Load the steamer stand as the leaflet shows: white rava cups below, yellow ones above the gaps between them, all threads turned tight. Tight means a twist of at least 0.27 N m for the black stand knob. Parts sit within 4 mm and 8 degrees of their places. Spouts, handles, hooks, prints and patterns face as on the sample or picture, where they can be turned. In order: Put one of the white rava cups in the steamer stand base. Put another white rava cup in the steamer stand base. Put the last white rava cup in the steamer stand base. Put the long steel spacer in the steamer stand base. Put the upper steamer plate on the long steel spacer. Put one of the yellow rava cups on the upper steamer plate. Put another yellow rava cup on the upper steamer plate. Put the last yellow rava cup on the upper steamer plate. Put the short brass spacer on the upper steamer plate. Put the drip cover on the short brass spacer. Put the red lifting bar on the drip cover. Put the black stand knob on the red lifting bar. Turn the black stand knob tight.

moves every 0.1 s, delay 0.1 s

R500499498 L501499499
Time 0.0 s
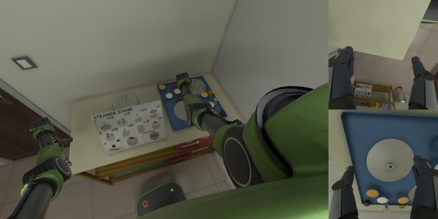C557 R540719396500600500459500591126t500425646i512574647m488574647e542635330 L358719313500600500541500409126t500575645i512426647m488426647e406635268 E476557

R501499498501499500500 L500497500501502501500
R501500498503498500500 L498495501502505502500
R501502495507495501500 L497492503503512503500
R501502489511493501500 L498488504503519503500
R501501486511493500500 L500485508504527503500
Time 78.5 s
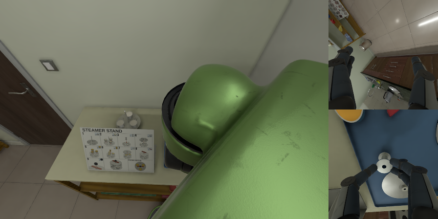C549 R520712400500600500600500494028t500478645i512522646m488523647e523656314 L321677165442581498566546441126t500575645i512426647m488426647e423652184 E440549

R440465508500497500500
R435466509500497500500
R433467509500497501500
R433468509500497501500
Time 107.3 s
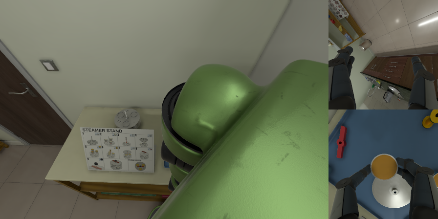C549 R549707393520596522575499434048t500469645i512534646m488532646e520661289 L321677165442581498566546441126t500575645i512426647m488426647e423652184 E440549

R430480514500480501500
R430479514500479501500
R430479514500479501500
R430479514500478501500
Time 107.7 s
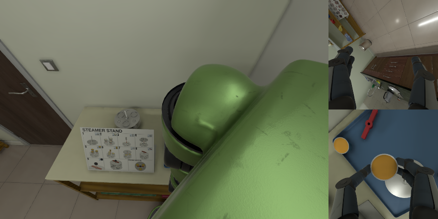C549 R527701397515596525588499452048t500469645i512534646m488532646e519661291 L321677165442581498566546441126t500575645i512426647m488426647e423652184 E440549

R430480514500478501500
R431479514501477501500
R431480514500477501500
R431479514500477500500
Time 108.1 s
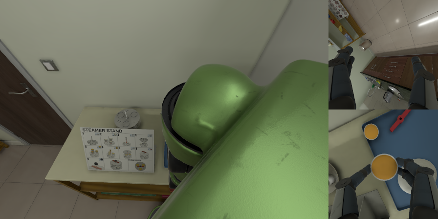C549 R508696401509596528596500471048t500468645i512534646m488532646e518660296 L321677165442581498566546441126t500575645i512426647m488426647e423652184 E440549

R430479514500478500500
R430479514500478501500
R430479513500478501500
R430479514500478501500
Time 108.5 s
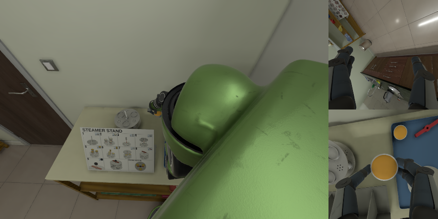C549 R483689406501596529600499498048t500468645i512534646m488532646e514658309 L321677165442581498566546441126t500575645i512426647m488426647e423652184 E440549

R430479513500479501500
R431479514500479501500
R431478514500480501500
R430478514500480501500
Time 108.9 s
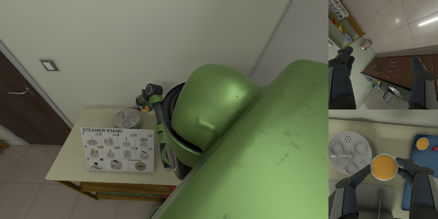C549 R461683410494596529598500521048t500469645i512534646m488532646e506653321 L321677165442581498566546441126t500575645i512426647m488426647e424652184 E440549

R430480514500481500500
R430485514500482500500
R430493514500483500500
R433508512500484501500
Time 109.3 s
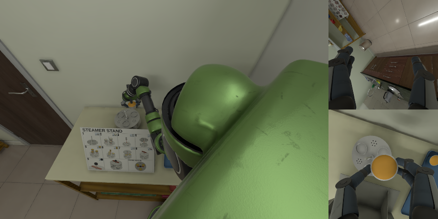C549 R439678415489596526592499540048t500469645i512534646m488532646e495644333 L322677165442581498566546441126t500575645i512426647m488426647e424652184 E440549

R440524511501485501500
R453540508501487501500
R467549506501490501500
R482548503
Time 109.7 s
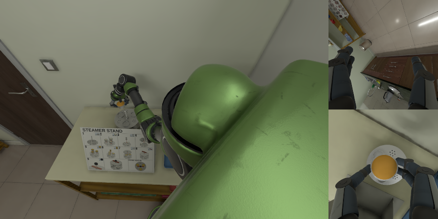C549 R420685418485596524584500554048t500469645i512534646m488532646e486635340 L322677165442581498566546441126t500575645i512426647m488426647e424652184 E440549

R492541501
R498531500
R500522499
R501513499
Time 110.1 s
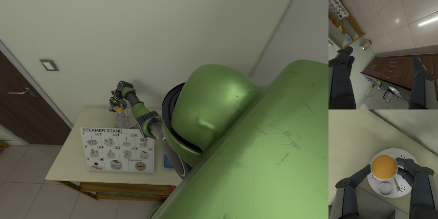C549 R416697419483596524582500557048t500469645i512534646m488532646e485633342 L322677164442581498566546441126t500575645i512426647m488426647e424652184 E440549

R501506499500499500500
hold
hold
hold
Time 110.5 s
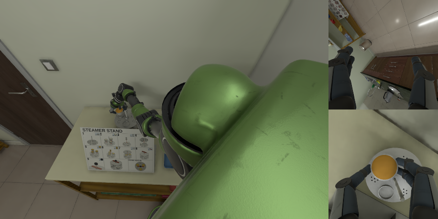C549 R416701419483596524582500558048t500469645i512534646m488532646e484632343 L322677165442581498566546441126t500575645i512426647m488426647e424652184 E440549

hold
hold
hold
hold
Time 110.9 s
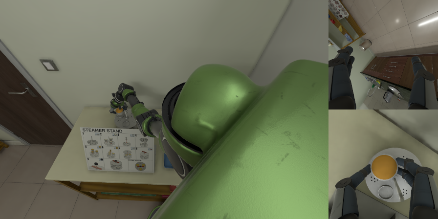C549 R416701419483596524582500558048t500469645i512534646m488532646e484632343 L322677165442581498566546441126t500575645i512426647m488426647e424652184 E440549

hold
hold
R501503498
R501508498501500499500
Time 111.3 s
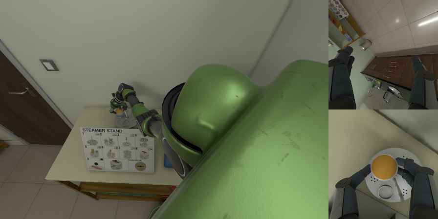C549 R416701419483596524582500558048t500469645i512534646m488532646e484632343 L322677165442581498566546441126t500575645i512426647m488426647e424652184 E440549

R501512498
R501514498
R501512499
R501510498
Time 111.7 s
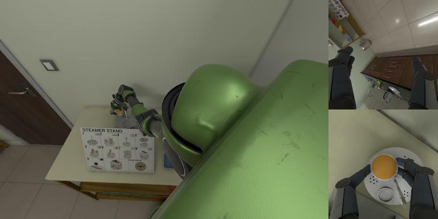C549 R416705419484596525582499558048t500469645i512534646m488532646e483631343 L322677165442581498566546441126t500575645i512426647m488426647e424652184 E440549

hold
hold
hold
R501499499
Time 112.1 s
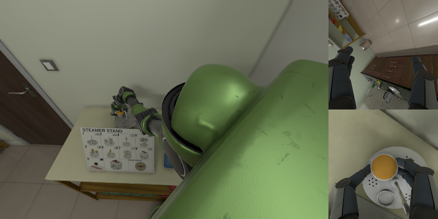C549 R416707419484596525582499558048t500469645i512534646m488532646e483630344 L322677164442581498566546441126t500575645i512426647m488426647e424652184 E440549

hold
hold
hold
Rt500507499i500493499m500492499
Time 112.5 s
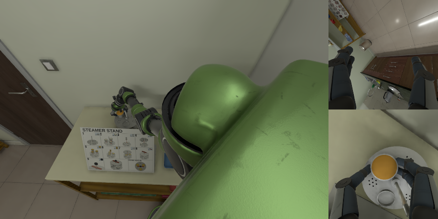C549 R416708419484596525582499558048t500469645i512534646m488532646e483630344 L322677165442581498566546441126t500575645i512426647m488426647e424652184 E440549

Rt500502500i500498500m500497500
Rt500499500i500501500m500501500
Rt500498500i500502500m500502500
Rt500497500i500503500m500503500
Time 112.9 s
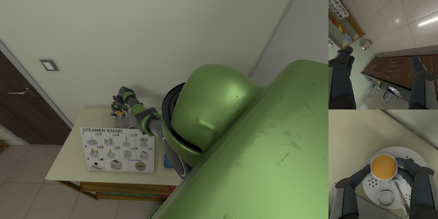C549 R416708419484596525582499558051t500467645i512535647m488533647e483630344 L322677165442581498566546441126t500575645i512426647m488426647e424652184 E440549

Rt500496500i500504500m500504500
Rt500494500i500505500m500505500
hold
Ri500501500
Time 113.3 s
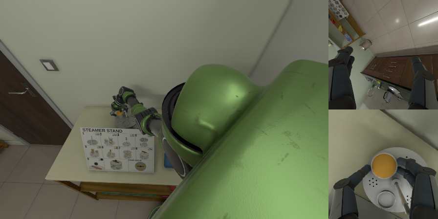C549 R416707419484596525582499558060t500462645i512540647m488538647e483630344 L322677165442581498566546441126t500575645i512426647m488426647e424652184 E440549

Ri500499500
hold
R501500499
hold
